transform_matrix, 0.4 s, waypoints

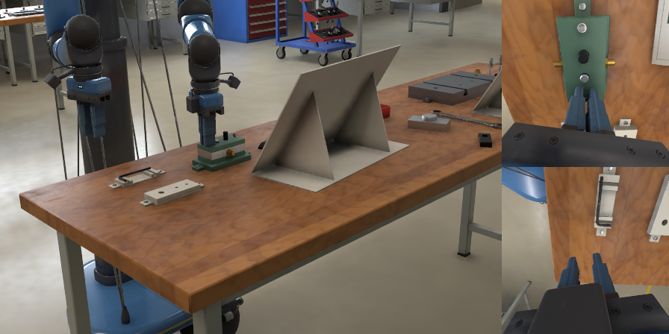R 400 -341 132, 0 0 -100, 97 23 0, 24. L 495 -85 69, -1 0 -100, 97 -23 -1, 9. Base. Camera 1734 -1096 571, -69 64 -34, 69 73 -3
right matrix: -0.227 0.974 0.003 0.400 0.974 0.227 0.002 -0.341 0.001 0.003 -1.000 0.132; gripper: 0.024
left matrix: 0.233 0.972 -0.011 0.495 0.972 -0.233 -0.001 -0.085 -0.003 -0.010 -1.000 0.069; gripper: 0.009
base: 0.000 0.000 0.000

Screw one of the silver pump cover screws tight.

right matrix: -0.227 0.974 0.003 0.401 0.974 0.227 0.002 -0.341 0.001 0.003 -1.000 0.132
left matrix: 0.892 0.451 -0.007 0.495 0.451 -0.892 0.007 -0.086 -0.004 -0.009 -1.000 0.069; gripper: 0.000
